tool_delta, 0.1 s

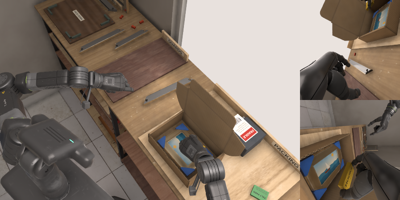R 172 1028 465, 37 77 52, -81 0 59, 44, tips 14 6 125, 15 86 125, 7 45 64, -10 41 58, -21 41 52. L -118 993 710, 23 89 38, -97 21 8, 44, tips 15 -7 124, 15 -87 126, 6 -43 74, -10 -40 66, -21 -39 59. Base. Camera 1158, 0 83 55, 100 0 0

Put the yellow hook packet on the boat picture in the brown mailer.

R523500525500500500485t500508500i500493500m500500501r500500500l501499500 L500500500t500500500i500500500m500500500r500500501l501500500 B500500500
